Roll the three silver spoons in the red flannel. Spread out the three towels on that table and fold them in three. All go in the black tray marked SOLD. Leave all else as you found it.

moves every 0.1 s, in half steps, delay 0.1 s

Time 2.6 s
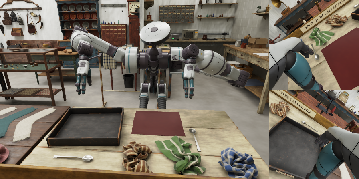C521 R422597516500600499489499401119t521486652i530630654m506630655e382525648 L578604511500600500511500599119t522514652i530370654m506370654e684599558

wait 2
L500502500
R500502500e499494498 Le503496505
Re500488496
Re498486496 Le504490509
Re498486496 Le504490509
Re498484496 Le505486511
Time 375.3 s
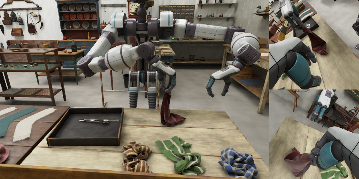C521 R543593493500600500595500467000t518550653i530564655m506564654e421570545 L616599489500600500600500498046t521475653i530409655m506409655e679527588

R441568506501490502500 L487506502
R444564507500490500500 L483508502
R444562507500492500500 L477512502
R445560507500492500500 L470514503
R447554506500492500500 L468514502
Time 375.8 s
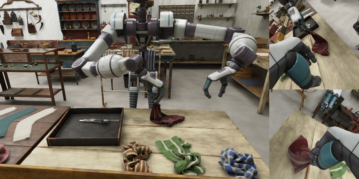C521 R527611495500600500597500476000t518550653i530564655m506564654e408576556 L612601490500600500600500498046t521475653i530409655m506409655e678528587

R447552506502492499500 L468516502
R446554508503492501500 L466516503
R446552508501492502500 L464516504e495504489
R449550509500492500500 L464514504e494504487
R451548508500492500500 L466514503e494504487
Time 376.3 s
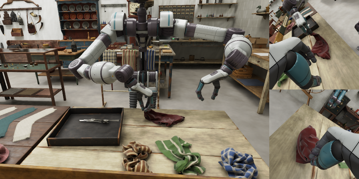C521 R512626497500600500599500483000t518550653i530564655m506564654e398580566 L602605491500600500600500498046t521475653i530409655m506409655e677530585

R453546508500494500500 L470514503
R456540506500494500500 L474512501
R464532504 L477510502
R473526504500496500500 L483508502
R484514503 L491504500
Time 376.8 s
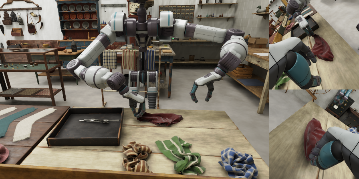C521 R501636499500600500599500488000t518550653i530564655m506564654e392582573 L595608492500600500600500498046t521475653i530409655m506409655e675532582

hold
Rm500494497
hold
hold
hold
L484508503500502500500t500496500i500504500m500504500
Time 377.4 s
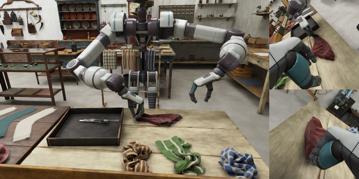C521 R500637499500600500599500489000t518550653i530564655m506564654e391582575 L594609492500600500600500498046t521475653i530409655m506409655e675532582

L467514505t500494500i500505500m500505500
L453518505500502500500i500505500m500505500
L444518505500502500500t500496500i500505500m500505500
L437520508500504500500t500496500i500504500m500504500
L433522508500504500500m500501499
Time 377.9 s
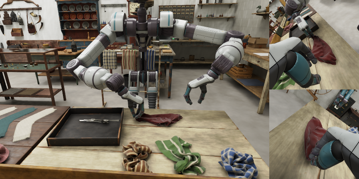C521 R500637499500600500599500489000t518550653i530564655m506564654e391582575 L585612493500600500600500496034t522469653i529415655m506415655e673536578

L431524509500504500500t499500500m500501500e480516468
L429526510500504500500t499500500i500501500
L428524508498504501500t500494499i500504499m500503500
L431526509498504501500t500499500i501500500m500501500
L435528509500504500500
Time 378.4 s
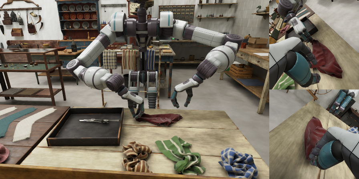C521 R500637499500600500599500489000t518550653i530564655m506564654e391582574 L566619495500600500600500493028t521467653i529418654m506417654e667541569

L439528507500504500500
L447528506i500499500
L456528506e479516479
L467528505e483512484
L477526502498502501500
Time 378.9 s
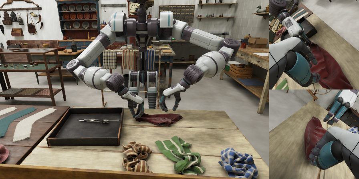C521 R500637499500600500599500489000t518550653i530564655m506564654e391582575 L551627498501600500600499490028t521466653i530418654m506418654e659548562

L486528503
L492530502
L496532502
L496532502
L498530501
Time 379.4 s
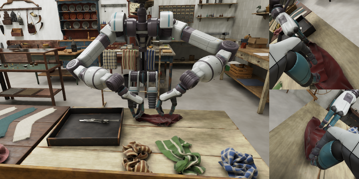C521 R500637499500600500599500489000t518550653i530564655m506564654e391582575 L547634498500600500599500489028t521466653i530417654m506418654e656552560

L498530501
L498524501
L498518501
L498510501
hold
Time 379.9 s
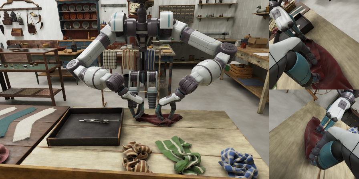C521 R500637499500600500599500489000t518550653i530564655m506564654e391582575 L546641498500600500599500489028t521466653i530417654m506418654e655555560

L500500500
hold
Lt500498500i500501500m500502500
Lt500495500i500504500m500505500
hold
Lt500495500i500504500m500505500
Lt500496500i500505500m500505500
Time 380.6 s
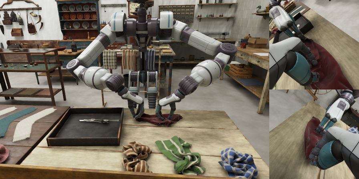C521 R500637499500600500599500489000t518550653i530564655m506564654e391582575 L546642498500600500599500489023t521464653i530420654m506421654e655555560

Lt500496500m500505500
Lt500496500i500505500m500505500
Lt500496500i500505500m500505500
Lt500496500i500505500m500505500
Lt500496500i500505500m500505500
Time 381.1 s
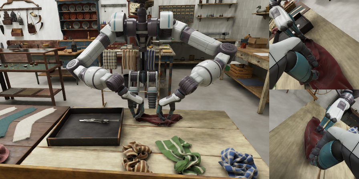C521 R500637499500600500599500489000t518550653i530564655m506564654e391582575 L546642498500600500599500489009t521457653i530427655m506429655e655555560

Lt500495500i500505500m500505500
Lt500495500i500505500m500505500
Lt500495500i500506500m500506500
Lt500495500i500506500
Lt500494500i500506499
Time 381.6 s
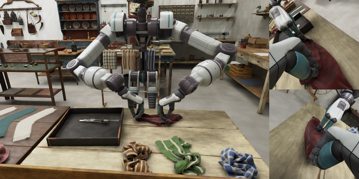C521 R500637499500600500599500489000t518550653i530564655m506564654e391582575 L546642498500600500599500489000t521451654i530434655m506436655e655555560

Lt500494498
Lt501487496i499508497m501505497
Lt502480493i499512495m501508496
Lt502478492i499513495m501508496
hold
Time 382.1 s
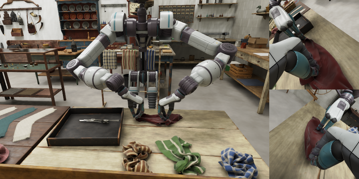C521 R500637499500600500599500489000t518550653i530564655m506564654e391582575 L546642498500600500599500489000t521450654i530438655m506438655e655555560

hold
hold
hold
hold
hold
L498500501
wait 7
L500496500
L502492499
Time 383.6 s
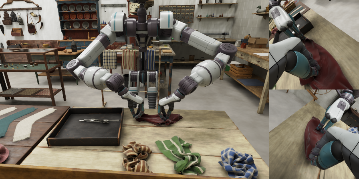C521 R500637499500600500599500489000t518550653i530564655m506564654e391582575 L546642499500600500599500489000t521450654i531440654m506438655e655555560

L503486496
L504480498e505486496
L504474498e505482497
L505472497
L505468496
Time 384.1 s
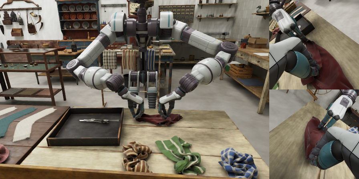C521 R500638499500600500599500489000t518550653i530564655m506564654e391582575 L546638498500600500599500489000t521450654i531440654m506438655e656553560

L505472497
L505472496
L505472496
L504478498
L502484499
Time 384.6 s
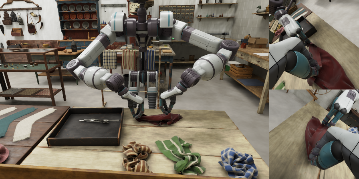C521 R500637499500600500599500489000t518550653i530564655m506564654e391582575 L548630497500600499599500489000t521450654i531440654m506438655e657550561

L502492499
L502496499
hold
L500500500
R500498500 L500498500
R500488500 L503490501
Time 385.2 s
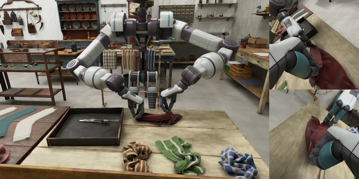C521 R500637499500600500599500489000t518550653i530564655m506564654e391582575 L548627497500600500599500489000t521450654i531440654m506438656e658549561

R503476501 L504480500
R504466503 L504472500
R504462503 L504466500
R503458501 L506462499
R504456503e493478486 L507460501e509478500
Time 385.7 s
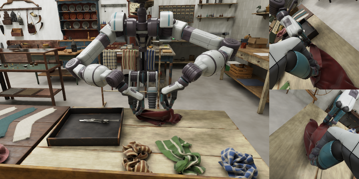C521 R500631500500600500599500489000t518550653i530564655m506564654e390580573 L549622497500600500599500489000t521450654i531440654m506438656e659547561

R504452503 L507458501
R504448503 L509456500
R504446503 L509454500
R504444503 L507450501
R506442504 L509448500
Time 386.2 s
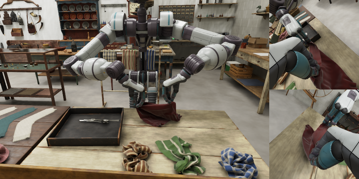C521 R501619500500600500599499489000t518550653i530564655m506564654e388575570 L551611497500600499599500489000t521450654i531440654m506438656e662542562

R506440504 L509448500
R505440502 L510448502
R505440502 L510448502e508474503
R504440503 L509448500
R504440505 L509448500
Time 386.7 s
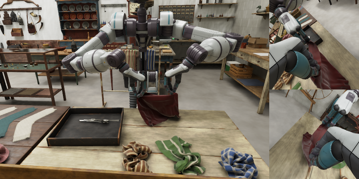C521 R503603501500600500599499489000t518550653i530564655m506564654e388569566 L553597498500600499599500489000t521450654i531440654m506438656e664536564

R504440505 L509450500
R506440504 L511448499
R505442502 L509450500
R505446502e502470481 L507452501
R504448503 L507454501
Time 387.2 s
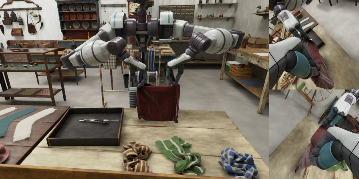C521 R504586502500600500599500489000t518550653i530564655m506564654e389563561 L556583498500600499599500489000t521450654i531440654m506438656e666531565

R504448503 L509456500
R504452503 L507460501
R505456502 L507460501e503482501
R504462503 L506466499e503482501
R503464501 L506470499
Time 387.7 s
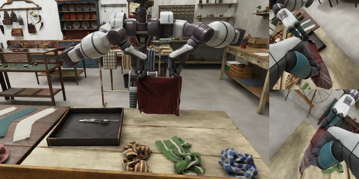C521 R506571503500600500599500489000t518550653i530564655m506564654e390556557 L558570498500600499599500489000t521450654i531440654m506438656e667528565

R503470501 L504474500
R501474502 L504478500
R500486500 L503488501
R500496500
hold
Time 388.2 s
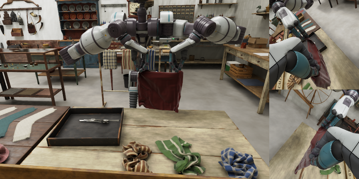C521 R506564503500600500599500489000t518550653i530564655m506564654e390552555 L559564498500600500599500489000t521450654i531440654m506438656e667525565

hold
hold
hold
hold
hold
